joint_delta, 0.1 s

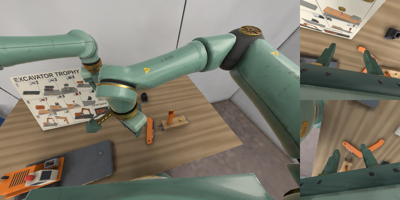R joints 104 2 -94 115 -115 100 -56, 292 52 204, -1 1 -100, 67 74 0, 51. L joints 109 38 -107 95 128 -96 96, 510 198 200, 0 0 -100, 22 -97 0, 68. Torso joints 344. Base. Camera 141 -6 555, 63 -3 -78, -6 -100 0

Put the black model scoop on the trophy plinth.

R500498500499500501501500 L500502500502499501500500 B511458482
